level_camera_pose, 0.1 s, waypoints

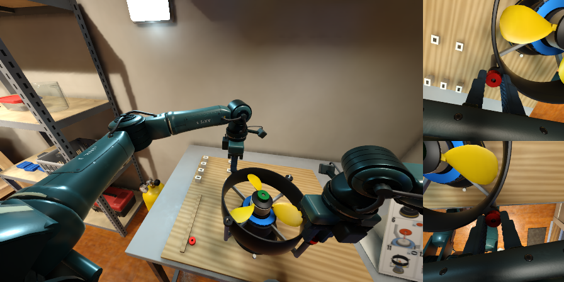R 237 359 157, -1 100 2, 100 1 -4, 22. L 83 361 396, 1 100 -2, -15 -2 -99, 23. Base. Camera 587, 0 54 84, 100 0 0
R559590289499600502600501496022 L521590349501600498485498401023 B500500500

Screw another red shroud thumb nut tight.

R559590289499600502572502431014 L521590349501600498426499433014
